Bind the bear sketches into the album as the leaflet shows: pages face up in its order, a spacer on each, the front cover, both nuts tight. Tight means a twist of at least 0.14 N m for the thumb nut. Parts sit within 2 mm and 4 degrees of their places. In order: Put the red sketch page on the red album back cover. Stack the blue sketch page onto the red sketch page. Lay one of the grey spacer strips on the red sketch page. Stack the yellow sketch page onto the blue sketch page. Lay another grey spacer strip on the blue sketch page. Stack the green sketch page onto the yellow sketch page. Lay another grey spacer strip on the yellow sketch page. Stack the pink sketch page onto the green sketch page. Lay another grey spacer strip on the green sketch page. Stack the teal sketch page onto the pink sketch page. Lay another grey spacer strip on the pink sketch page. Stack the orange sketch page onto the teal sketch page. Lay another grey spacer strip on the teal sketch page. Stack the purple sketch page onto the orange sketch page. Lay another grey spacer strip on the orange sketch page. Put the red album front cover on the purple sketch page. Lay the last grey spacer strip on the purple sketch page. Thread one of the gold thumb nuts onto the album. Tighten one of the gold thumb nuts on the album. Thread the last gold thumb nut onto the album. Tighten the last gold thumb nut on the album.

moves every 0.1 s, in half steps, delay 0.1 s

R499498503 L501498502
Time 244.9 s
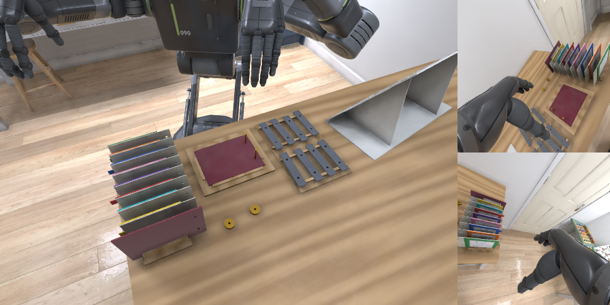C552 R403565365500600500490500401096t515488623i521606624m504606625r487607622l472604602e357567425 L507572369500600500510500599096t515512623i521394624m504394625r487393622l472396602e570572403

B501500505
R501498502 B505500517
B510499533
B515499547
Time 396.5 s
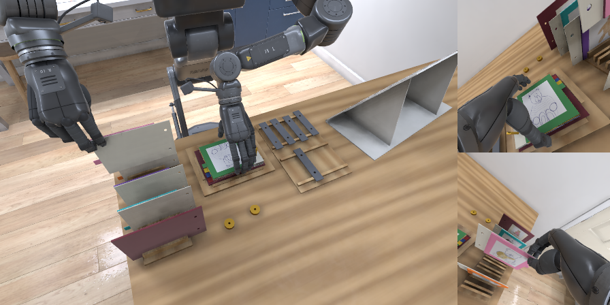C552 R435580326500600499539499408000t515540624i523554625m506554624r490542556l478542551e362542394 L496630357493600496464501593096t518525616i521378614m504377615r487381614l472385594e561570418

R501486502 L503450501t497503498m500501500
L503470501
R501496502502500499500 L501486502
hold
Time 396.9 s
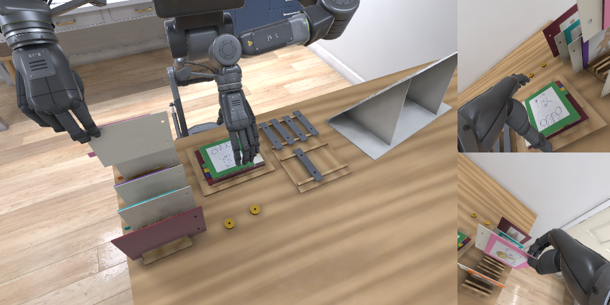C552 R435577326500600499539500408000t515540624i523554625m506554624r490542556l478542551e362542394 L496622357493600496464501593096t515529613i521378614m504377615r487377611l471381590e562566417

R502498503500500500500
hold
Lt500498501i500502502m500501500r500501501
Lt500494505i501507506m501505504r499518504l500506506
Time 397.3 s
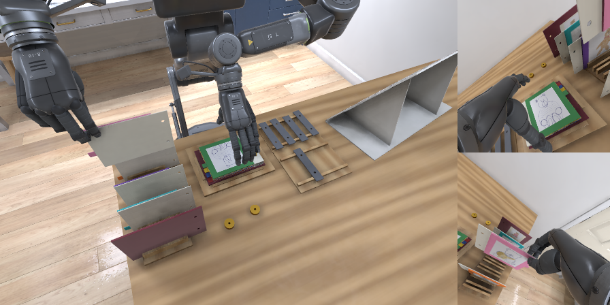C552 R435577326500600500539500408000t515540624i523554625m506554624r490542556l478542551e362542394 L496622357493600496464501593096t515529613i521378614m504377615r487377611l471381590e562566417

Lt502489507i502514509m502510507r500563496l503538516
Lt500486508i502515508m502514509r502575469l507571500
Lt501489505m501511506r503553453l507568466
Lt499494502r502519463l504536455
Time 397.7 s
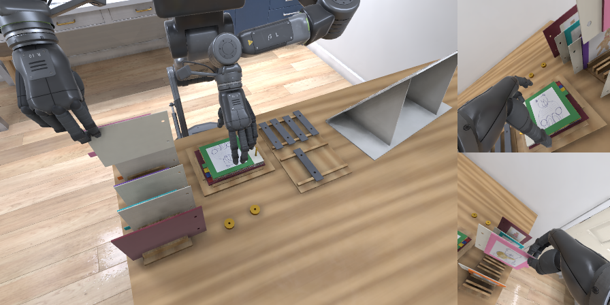C552 R435577326500600500539500408000t515540624i523554625m506554624r490542556l478542551e362542394 L496622357493600496464501593096t516516622i523392623m506390623r488451593l476442600e562566417

Lt499498501i500501500l502508474
hold
Li500499500r500500498l501500498
hold
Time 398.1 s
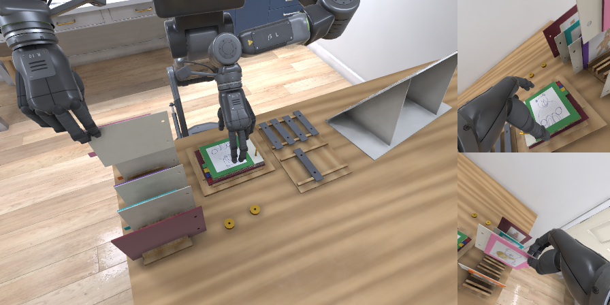C552 R435577326500600500539500408000t515540624i523554625m506554624r490542556l478542551e362542394 L496622357493600496464501593096t515513623i524395624m506393625r490460568l479462563e562566417

Ll500500498
Ll500500498
R502496503503502501500 L510498501500496500500t500490501i500505501m500506500l500499498
R503496505509506499500 L528496496502488499500t500485501i500511501m500512500
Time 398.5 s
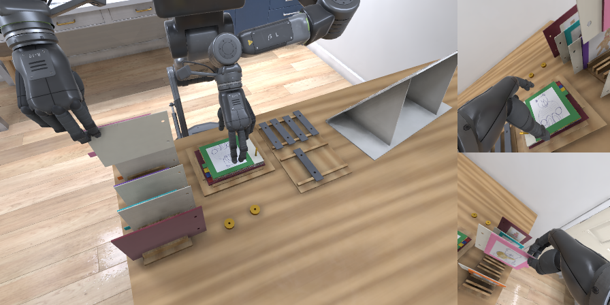C552 R435577326500600501539501408000t515540624i523554625m506554624r490542556l478542551e362542394 L496622357493600496463501593096t515510624i523396625m506395625r490460566l479461560e562566417

R504496507518512498500 L549496491501480497500t500485501i500512501m500513501
R506496510525516499500 L569494485501472497500t500487500i500512500m500513500
R507498512529520498500e523486481 L584494483502464496500t500487500i500512500m500512500e520490509
R506498513532522499500 L597494482504458495500t500487500i500511500m500512500e519488507
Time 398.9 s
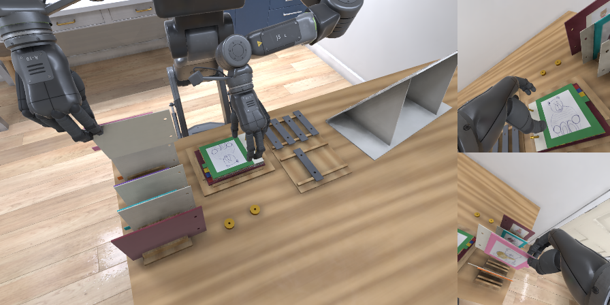C552 R436577328503598518528516405000t515540624i523554625m506554624r490542556l478542551e366540390 L510621354496600497445501583063t515490624i523413626m506413625r490460566l479461560e565565419

R506500513535524499500 L599492481502458496500t500488500i500511500m500512500e516490507
R507502515537524498500 L600492480502456496500t500490500i500512500m500512500
R505504516537524498500 L593492482501456494500t500496500i500508500
R504508514537524498500 L580496488501454494500t500498499i500502499m500502499r500500499
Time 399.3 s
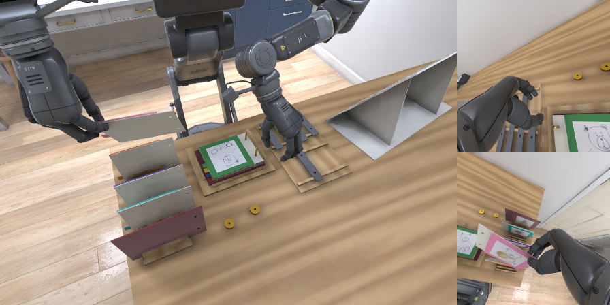C552 R437578332510590542512541409000t515540624i523554625m506554624r490542556l478542551e372539386 L531620349500600498421501562036t515478624i523427626m506427625r490460566l479461560e568564420

R504512514536524497500 L562496494502452496500t500501500i500502500m500501500
R505514516536524497500 L545498500502452499500i500501500
R505518516537524498500 L534498505500452500500t500497500i500503500m500502500e477500486
R505520516537524498500 L528500506499454498500t500499500i500501500
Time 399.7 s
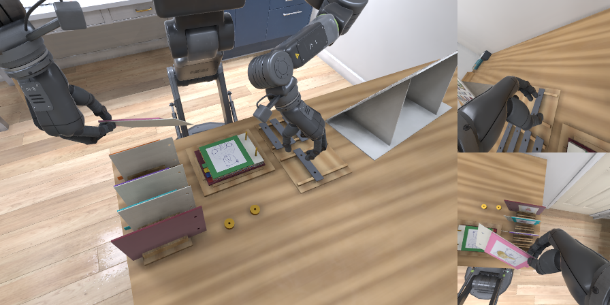C552 R438581335521576562498564423000t515540624i523554625m506554624r490542556l478542551e377540383 L541620348501600499405502530035t515478624i523429625m506428625r490460566l479461559e565564419

R503522517537524498500 L525498506499454498500t500499500
R503528517537524498500 L522500510500452500500t500495499i500503499m500503499r500500499l500500499
R503528517536524497500 L521498508500452500500t500501500i501500500m501500500r500500501l500501500
R504530518534522498500 L521498508502452499500t500497500i500502500m500501500r501500500l501500500e472498485
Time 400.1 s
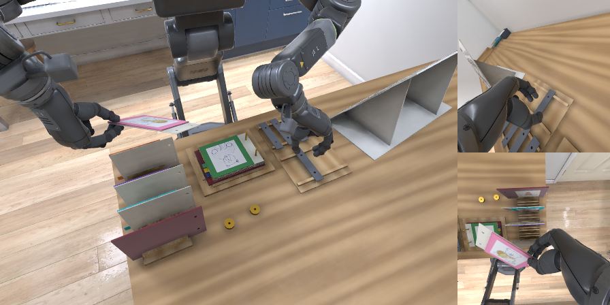C552 R439586338535556575488582444000t515540624i523554625m506554624r490542556l478542551e380544381 L546620349502600500400502496029t515475624i524431625m506430624r490460565l478461559e560566416

R503528517532522499500 L520502509502454499500t500501501i500500501m500500501r500500501l501500501e473488484
R504526514529520498500 L520506509500458500500t500498500i500501500m500501500e477490486
R503520512524516497500 L516516507500466500500t500501500m500501500e476500492
R503514512518510498500 L511532507500478500500e475512494
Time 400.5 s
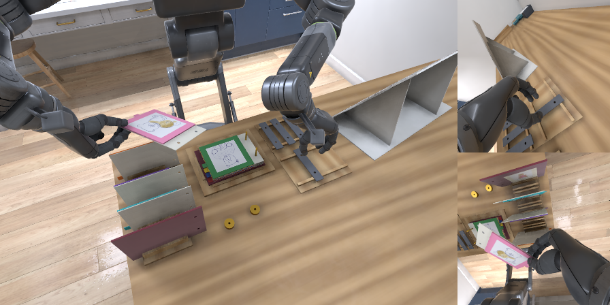C552 R441592341547538579483592466000t515540624i523554625m506554624r490542556l478542551e382549380 L550622350502600501406502465029t515474624i524431625m506431625r490460566l479461560e555564413

R503508508512506500500 L506530506499490498500
R503502505504504500500 L502516503
L501502502500500500500
hold
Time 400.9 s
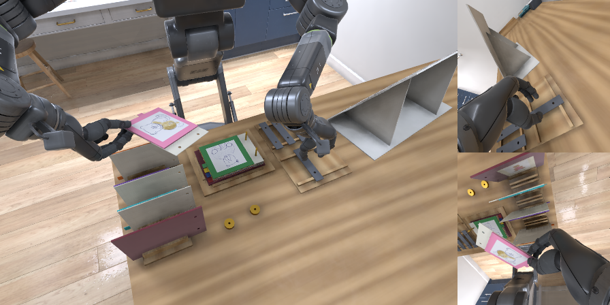C552 R441593342550534580482594471000t515540624i523554625m506554624r490542556l478542551e382550380 L551627351503600501408503461029t515476624i524431625m506431625r490460566l479461560e553566413

hold
L500516504
L502532503
L502536503
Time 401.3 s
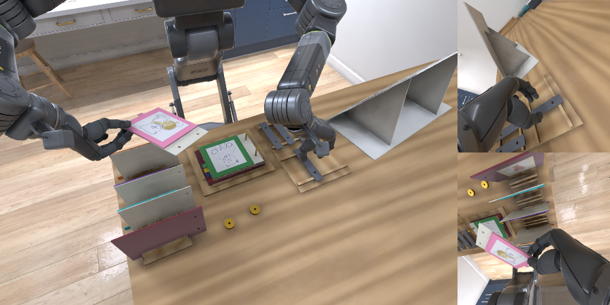C552 R441593342550534580482594471000t515540624i523554625m506554624r490542556l478542551e382550380 L551630351502600501408503461029t515476624i524431625m506431625r490460566l479461560e552568413

L501528502
L499526503498500501500
L500522504
L502510503
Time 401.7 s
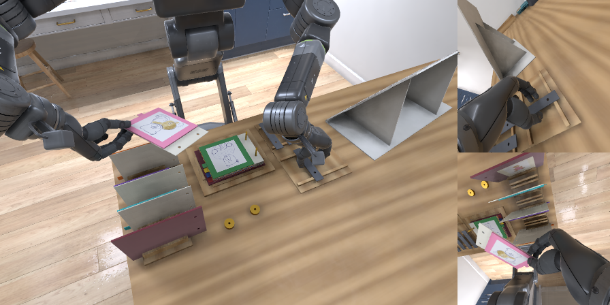C552 R441593342550534580482594471000t515540624i523554625m506554624r490542556l478542551e382550380 L551636351502600501408502461029t515476624i524431625m506431625r490460566l479461560e549571414

hold
hold
Lt500496500i500504500m500504500
hold
Lt500496500i500504500m500504500
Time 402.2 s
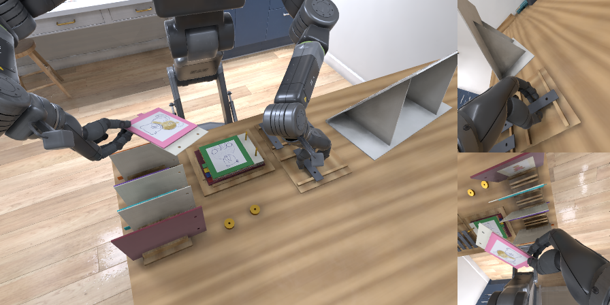C552 R441593342550534580482594471000t515540624i523554625m506554624r490542556l478542551e382550380 L551637351502600501408502461024t515473624i524434625m506434625r490460566l479461560e549571414

Lt500496500i500504500m500504500
Lt500499500i499500500m501500500
Lt500494498i499502499m500501499r500500498l500500499
Lt501489497i499504499m500504498r500500497l500500497
Lt501488497i500505499m499505498r500500497
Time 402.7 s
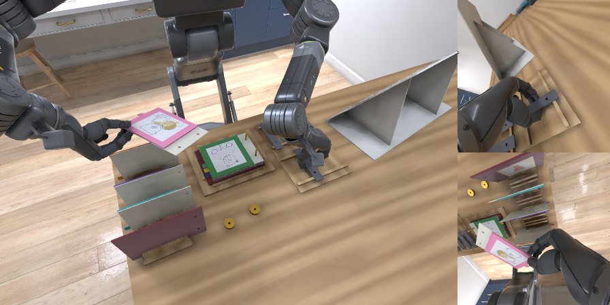C552 R441593342550534580482594471000t515540624i523554625m506554624r490542556l478542551e383550380 L551637351502600501408502461020t515471624i523435625m506435625r490460565l479461559e549571414

Li500506498m499506498r500500497l501500497
Lt501489497i499507498r500500497
Lm500506498r500500497l501499498
Lr500500497l500500498
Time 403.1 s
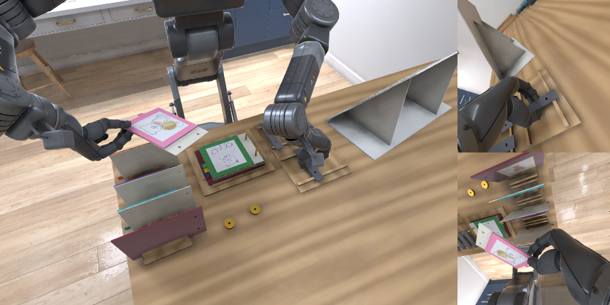C552 R441593342550534580482594471000t515540624i523554625m506554624r490542556l478542551e383550380 L551637351502600501408502461020t515470624i523436625m506436625r490460561l479460555e549571414

hold
Ll501501500
Lr500499499
hold
Ll501501501
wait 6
L501474502
L501450502500502500500
